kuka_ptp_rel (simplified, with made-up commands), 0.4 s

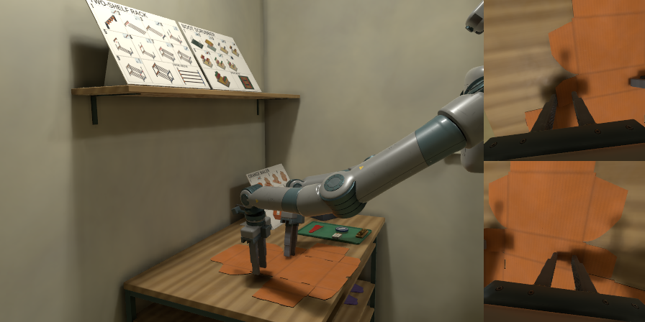R joints 50 6 -55 50 53 -75 37, 705 -35 839, 2 22 -97, -9 -97 -22, 36. L joints 53 18 -52 51 55 -82 18, 727 204 868, -1 -13 -99, -8 -99 13, 38. Torso joints 903. Base. Camera 188 1375 1412, 45 -88 -13, -89 -45 -2

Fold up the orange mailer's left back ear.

R: PTP_REL {A1 0.15, A2 -0.22, A3 0.03, A4 -0.63, A5 0.09, A6 0.13, A7 -0.31}
R: GRIP(36.1)
L: PTP_REL {A1 0.00, A2 -2.06, A3 1.93, A4 2.55, A5 1.93, A6 -1.51, A7 2.19}
L: GRIP(35.7)
